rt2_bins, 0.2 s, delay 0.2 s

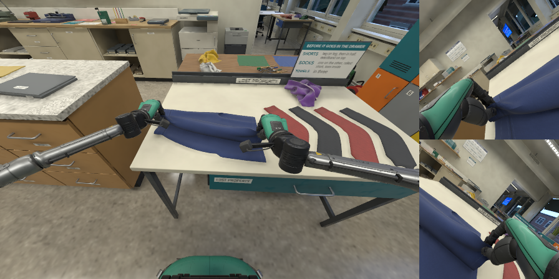R 555 -189 871, 54 -5 -84, 84 -6 54, 0, tips 17 35 125, 21 49 125, 8 50 126, -12 47 122, -28 49 109. L 688 217 844, 54 -4 -84, -84 6 -54, 1, tips 16 -35 125, 22 -51 126, 6 -50 126, -13 -47 122, -28 -49 109. Base. Head 0 35. Camera 172 0 1232, 69 0 -73, 0 -100 0

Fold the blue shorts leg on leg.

0 141 127 145 128 131 128 255 128 128 128 128 128 128 128 128 128 128 128 128 128 128 128 134 128 135 128 130 129 255 128 128 128 128 128 128 128 128 128 128 128 128 128 128 128 128 128 128 128 128
